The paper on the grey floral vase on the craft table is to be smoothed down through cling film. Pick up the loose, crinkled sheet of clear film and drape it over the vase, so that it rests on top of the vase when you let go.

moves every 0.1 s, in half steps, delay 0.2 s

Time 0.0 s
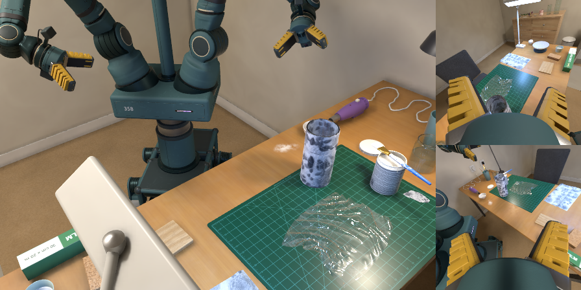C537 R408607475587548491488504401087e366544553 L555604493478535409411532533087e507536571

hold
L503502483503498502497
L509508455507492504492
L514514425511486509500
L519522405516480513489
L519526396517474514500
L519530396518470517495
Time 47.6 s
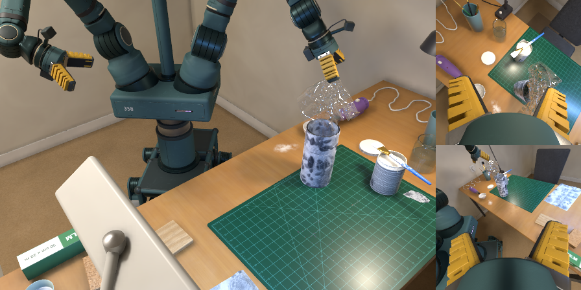C537 R408607475587548491488504401087e366544553 L585624498553582478462500407087e527542575

hold
hold
hold
hold
hold
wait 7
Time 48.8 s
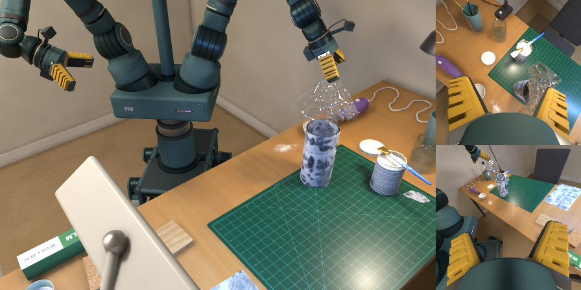C537 R408607475587548491488504401087e366544553 L585624498553582478462500407087e527542575

hold
hold
hold
hold
hold
hold
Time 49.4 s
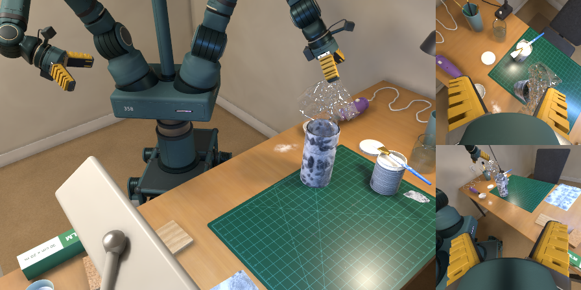C537 R408607475587548491488504401087e366544553 L585624498553582478462500407087e527542575

hold
hold
hold
hold
hold
hold
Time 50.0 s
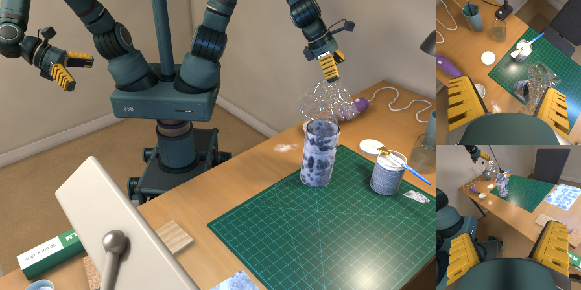C537 R408607475587548491488504401087e366544553 L585624498553582478462500407087e527542575

hold
hold
hold
hold
hold
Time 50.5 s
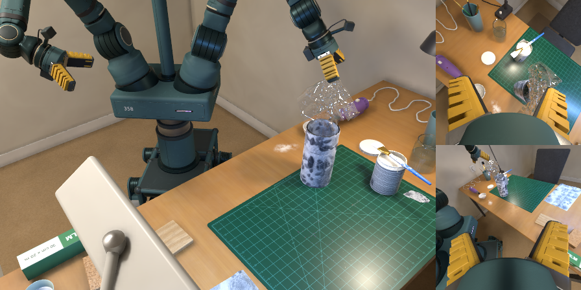C537 R408607475587548491488504401087e366544553 L585624498553582478462500407087e527542575

hold
hold
R525504496500498500493 L498476495
R552510492500494500484 L496454491
R575514489498492499500 L495444484
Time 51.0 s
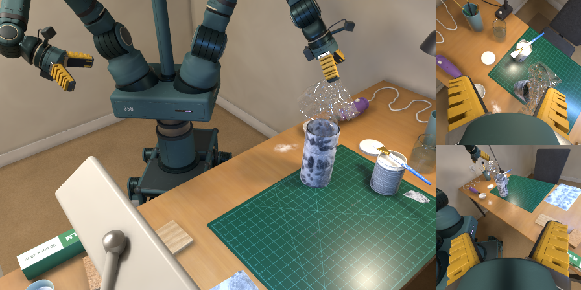C537 R408607475587548491488504401087e366544553 L585624498553582478462500407087e527542575

R582514488498492499475 L495448476
R587516487498490499500 L489460462
R585516488498490499484 L486476451
R587516487498490499500 L485490441
R586516486500492500489 L486500439
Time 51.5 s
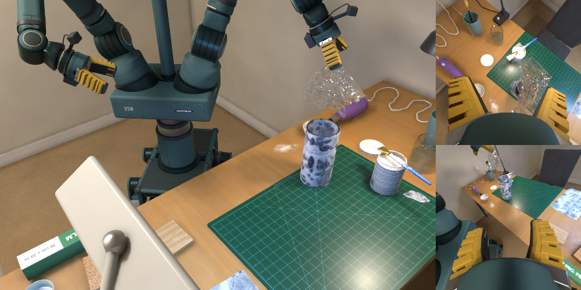C537 R424610472588548496494504400064e370546546 L584612494553582478462500407087e527543577

R587516487497492501500 L484502438
R587516487498492499489 L483502440
R586514489498490499500 L482506442
R585516488498490499489 L482508442
R586516489498492499500 L481512444
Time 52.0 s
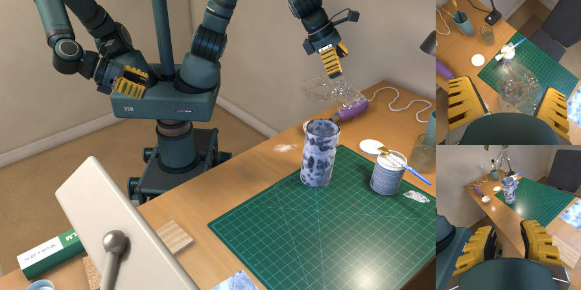C537 R449615469588547504504502400036e378549534 L580611477553582478462500407087e525541562

R587516487498492499489 L482514446
R585514488498492499500 L483518449
R587514487498490499490 L481520448
R585516488498490499500 L480522450
R582516488498492499497 L479522452
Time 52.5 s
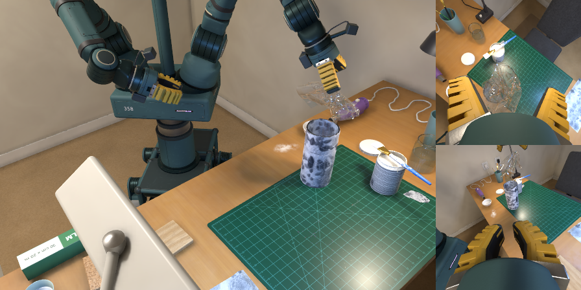C537 R472619465588547512512501401018e389555522 L575614463553582478462500407087e522542547

R568512490500494500500 L482520458
R551508491500496500500 L485516464
R530504496 L489510478
R509502500498500499500 L496504491
R499500502
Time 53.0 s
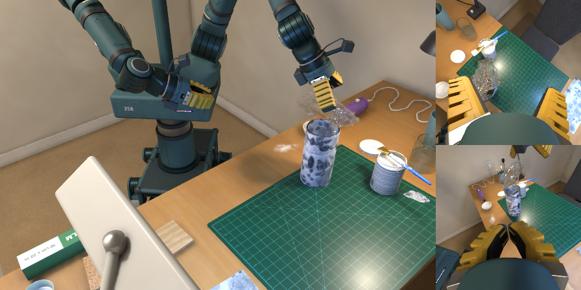C537 R491623463587547518520501402003e401562513 L570619451553582478463500407087e519545534

hold
hold
hold
hold
hold
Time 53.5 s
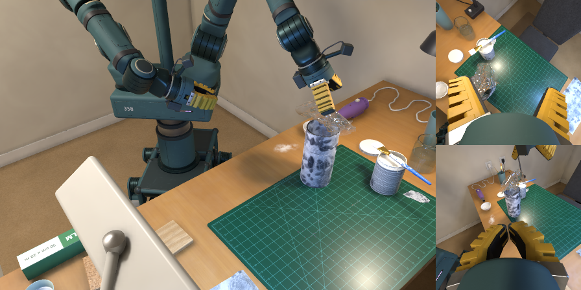C537 R492623462587547518520500402003e402563513 L570620450553582478462500407087e518545533

hold
hold
hold
hold
hold
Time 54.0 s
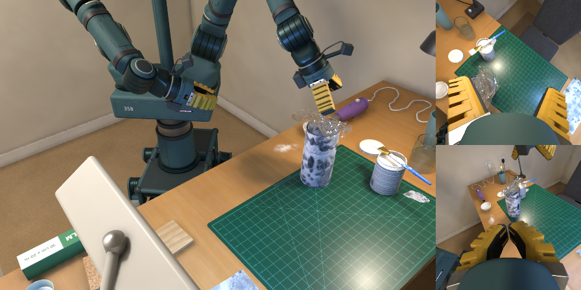C537 R492623463587547518520500402003e402563513 L570620450553582478462500407087e518545533

hold
hold
hold
hold
hold
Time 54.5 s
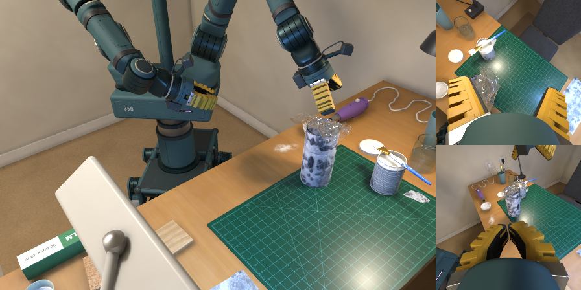C537 R492623463587547518520500402003e402563513 L570620450553582478462500407087e518545533

hold
hold
hold
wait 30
R475494504500500500517 L479484509
R448486508500500500540 L458466518
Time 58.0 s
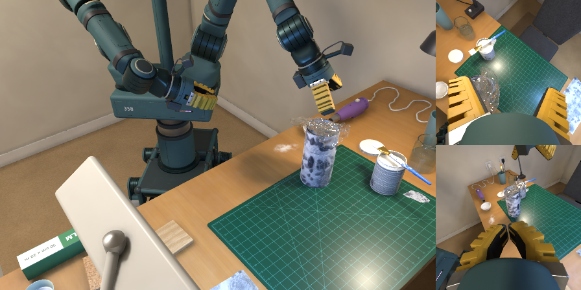C537 R492623463587547518520500402003e402563513 L570620450553582478462500407087e518545533

R422478512500500500540 L442452527
R417478513500498500540 L439452528
R415480512500500500540 L447460521
R417480513500500500540 L459470516
R428482510500500500540 L476482510
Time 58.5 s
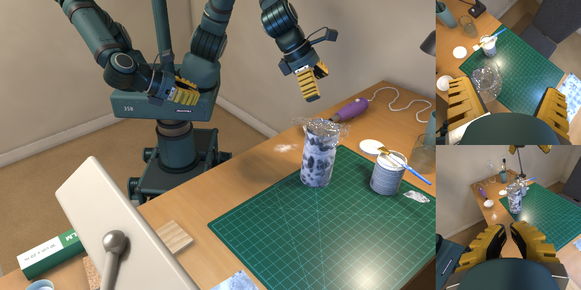C537 R479619465587547517520500402020e393558518 L559611454553582478462499407087e519542543

R448486508502498501540
R473494503502498501540
R493498501500498500525
R500500500500500500500 L500500500
hold
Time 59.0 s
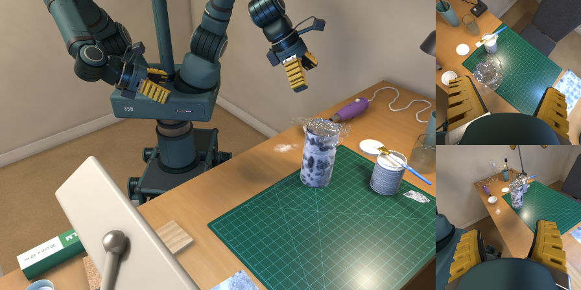C537 R463615467587547518520500402084e384554524 L554607457553582478462500407087e519541547

hold
L500500500
hold
hold
hold
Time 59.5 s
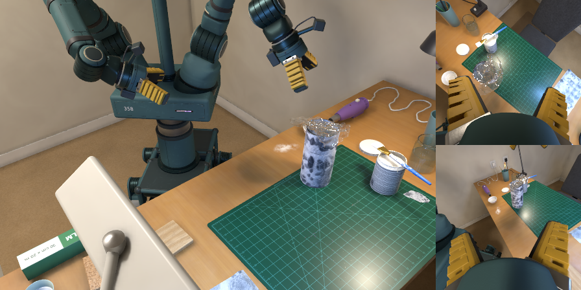C537 R463615467587547518520500402087e384554524 L553607456553582478462500407087e519541547

hold
hold
hold
hold
